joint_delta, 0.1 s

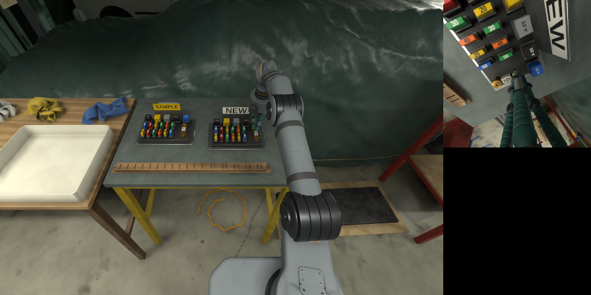R joints 10 -13 69 34 -25 85 -132, 757 4 62, 10 0 -100, 93 35 9, 8. Torso joints 784. Base. Head 0 49. Camera 17 169 755, 66 0 -75, 0 -100 0

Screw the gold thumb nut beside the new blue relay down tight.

R507489515479493509737501 B500500500
